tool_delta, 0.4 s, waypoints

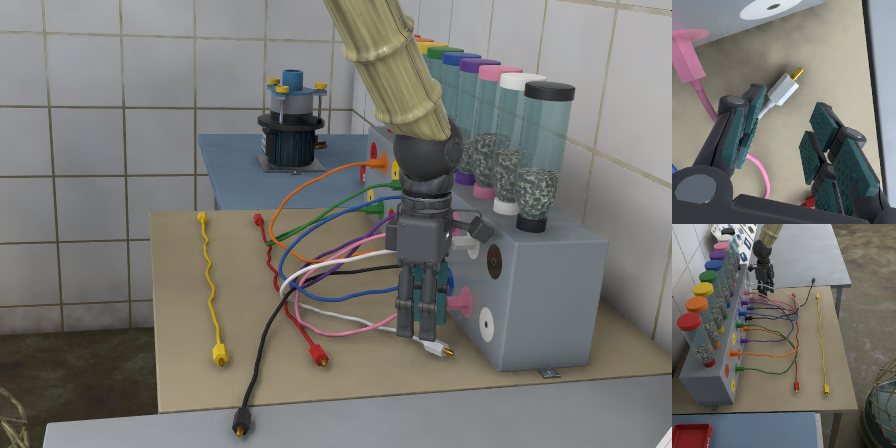R 139 452 970, 5 100 -2, -35 0 -94, 44. Base. Camera 503, 2 32 95, 100 -5 0

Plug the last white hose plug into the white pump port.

R493492503498500535501 B500500500
